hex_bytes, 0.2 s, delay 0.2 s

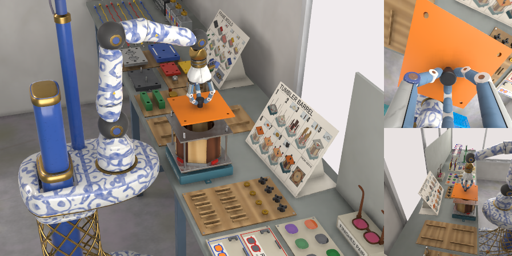R 33 1058 1903, 4 100 4, 21 3 -98, 26, tips 0 -20 146, 18 11 146, -19 11 146. Base. Camera 1349, 0 53 85, 100 0 0

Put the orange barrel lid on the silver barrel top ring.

7F480E85B800800800EB6800800800800800800800800800800800800
